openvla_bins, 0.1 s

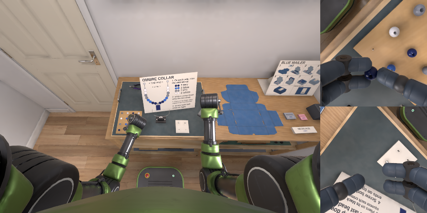R 279 43 831, 0 51 86, -68 64 -37, 20, tips 0 -19 129, 12 18 131, -12 18 131. L -171 151 947, 0 50 87, -66 -65 37, 5, tips 0 12 128, 12 -11 130, -12 -10 129. Base. Camera 1769, 0 -50 -87

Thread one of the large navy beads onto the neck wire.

128 128 128 128 128 128 41 128 128 128 128 128 128 128 128 128 136 115 118 128 128 128 0 128 128 128 128 128 128 128 128 128 128 128 128
